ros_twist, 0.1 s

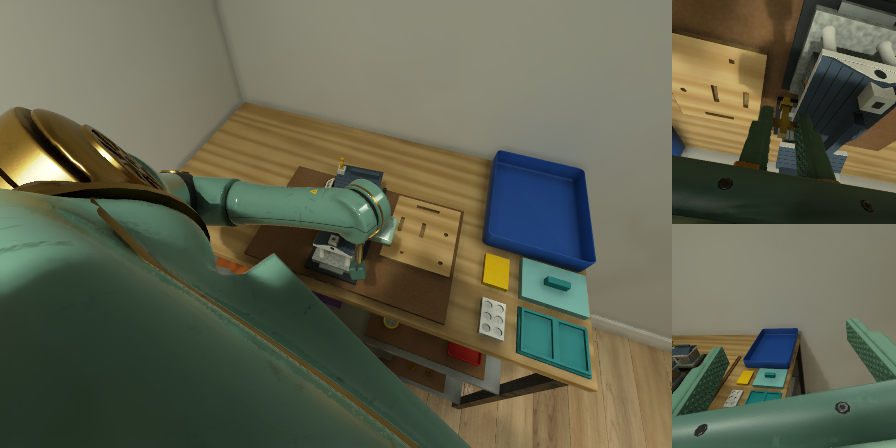R 357 -467 475, 79 61 -7, 61 -79 9, 110. L 376 256 141, 42 18 -89, -41 91 -1, 21. Base. Head 46 55. Camera 81 52 669, 40 41 -82, 71 -70 0

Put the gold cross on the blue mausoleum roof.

right_twist: {linear: {x: 0.000, y: 0.000, z: 0.000}, angular: {x: 0.00, y: 0.00, z: 0.00}}
right_gripper: {position: 0.110}
left_twist: {linear: {x: -0.136, y: 0.102, z: 0.118}, angular: {x: 0.00, y: 0.00, z: 0.00}}
left_gripper: {position: 0.012}
cmd_vel: {linear: {x: 0.000, y: 0.000}, angular: {z: 0.00}}
head: {pan: 0.00, tilt: 0.00}
